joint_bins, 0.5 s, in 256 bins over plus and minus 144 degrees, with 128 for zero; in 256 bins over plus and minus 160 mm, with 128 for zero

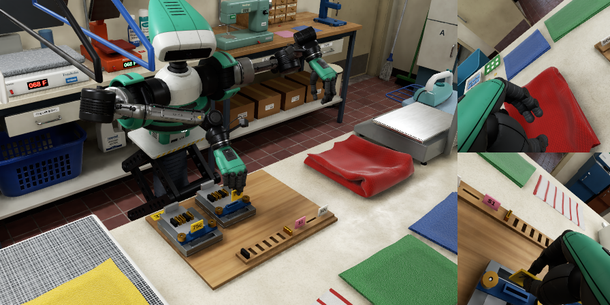R joints 133 47 -119 116 68 -67 84, 543 -150 107, 5 1 -100, 98 -17 5, 0, tips 15 41 124, 16 55 125, 7 46 62, -10 43 56, -22 42 51. L joints 108 74 -64 113 83 -92 37, 481 303 264, 1 0 -100, -100 0 -1, 24, tips 15 -28 124, 24 -66 125, 7 -66 125, -10 -40 66, -22 -39 60. Torso joints 215. Base. Camera 1347 -924 870, -64 59 -49, 67 74 2

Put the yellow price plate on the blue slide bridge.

129 129 126 130 128 129 129 0 128 128 128 128 128 128 128 128 128 128 128 128 128 128 128 128 128 128 128 128 128 128 63 128 128 128 128 128 128 128 128 128 128 128 128 128 128 128 127 128 128 128
